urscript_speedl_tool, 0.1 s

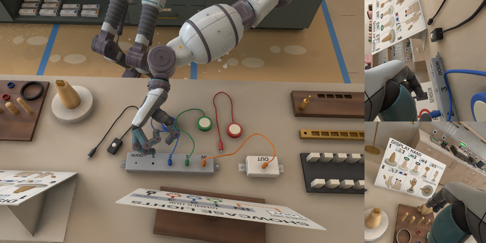R -458 498 628, 0 100 0, -42 0 -91, 119, tips 21 -14 152, 30 130 154, 6 130 155. L -56 753 320, 47 47 -75, 83 6 56, 20, tips 24 -29 133, 25 -86 135, 9 -54 92. Camera 820, 0 88 48, 100 0 0

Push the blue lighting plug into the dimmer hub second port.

speedl(in_tool([0.000, 0.000, 0.000, 0.00, 0.00, 0.00]), a=5) # right
rq_move(0) # right
set_thumb([0.000, 0.000, 0.000]) # right
set_index([0.000, 0.000, 0.000]) # right
set_middle([0.000, 0.000, 0.000]) # right
speedl(in_tool([0.001, 0.019, -0.068, -0.38, 0.78, -0.74]), a=5) # left
rq_move(210) # left
set_thumb([0.000, 0.000, 0.000]) # left
set_index([0.000, 0.000, 0.000]) # left
set_middle([0.000, 0.000, 0.000]) # left
